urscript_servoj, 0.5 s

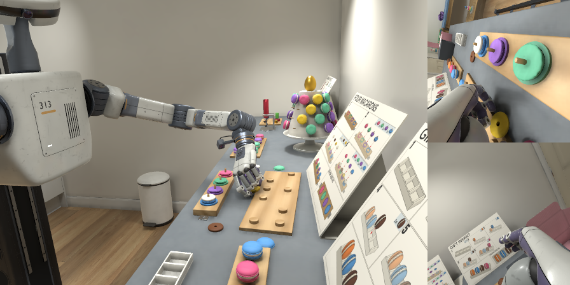R joints -7 47 76 129 -87 85 -111, 350 -447 346, 62 73 -31, 77 -63 7, 96, tips 15 -12 123, 21 106 124, 4 106 125, -13 107 122, -28 104 102. L joints 61 47 -65 89 95 -59 -87, 609 181 5, 49 -4 -87, 29 95 12, 31, tips 15 -15 107, 16 -78 108, 7 -44 74, -10 -40 66, -22 -39 60. Torso joints 598. Base. Camera 725 -673 377, -26 94 -24, 97 25 -7
servoj([-0.1238, 0.8269, 1.3341, 2.2429, -1.5225, 1.4885, -1.9380]) # right
rq_move(0) # right
set_thumb([0.015, -0.012, 0.123]) # right
set_index([0.021, 0.106, 0.124]) # right
set_middle([0.004, 0.106, 0.125]) # right
set_ring([-0.013, 0.107, 0.122]) # right
set_little([-0.028, 0.104, 0.102]) # right
servoj([1.0653, 0.8200, -1.1335, 1.5483, 1.6530, -1.0377, -1.5266]) # left
rq_move(173) # left
set_thumb([0.015, -0.015, 0.107]) # left
set_index([0.016, -0.078, 0.108]) # left
set_middle([0.007, -0.044, 0.074]) # left
set_ring([-0.010, -0.040, 0.066]) # left
set_little([-0.022, -0.039, 0.060]) # left
set_torso([0.598])
set_base([0.000, 0.000, 0.0000])

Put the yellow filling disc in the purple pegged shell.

servoj([1.0634, 0.8183, -1.1334, 1.5450, 1.6551, -1.0369, -1.5303]) # left
rq_move(206) # left
set_thumb([0.017, -0.023, 0.107]) # left
set_index([0.017, -0.068, 0.108]) # left
set_middle([0.007, -0.044, 0.073]) # left
set_little([-0.021, -0.039, 0.060]) # left
